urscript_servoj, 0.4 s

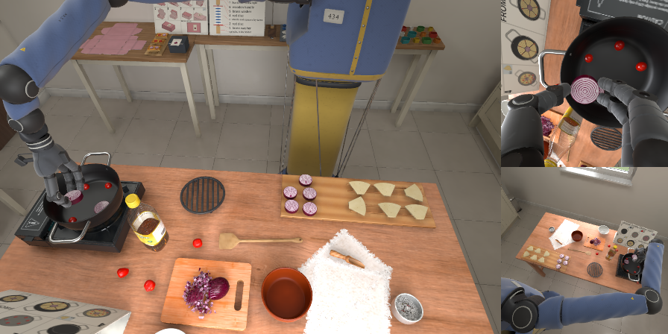R joints 107 67 -121 66 -66 15 -105, 815 -810 235, 21 6 -98, -93 -28 -22, 46, tips 0 -35 176, 15 33 178, -15 34 178. Torso joints 904. Base. Camera 1222 -150 970, -63 -13 -77, -17 98 -3
servoj([1.8666, 1.1609, -2.1099, 1.1534, -1.1493, 0.2702, -1.8272])
rq_move(178)
set_thumb([0.000, -0.035, 0.176])
set_index([0.015, 0.033, 0.178])
set_middle([-0.015, 0.034, 0.178])
set_torso([0.904])
set_base([0.000, 0.000, 0.0000])

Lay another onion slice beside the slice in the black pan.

servoj([1.8572, 1.1573, -2.1058, 1.1461, -1.1295, 0.2607, -1.8174])
rq_move(203)
set_thumb([0.000, -0.032, 0.175])
set_index([0.015, 0.031, 0.177])
set_middle([-0.015, 0.031, 0.177])
set_base([0.000, 0.000, 0.0001])
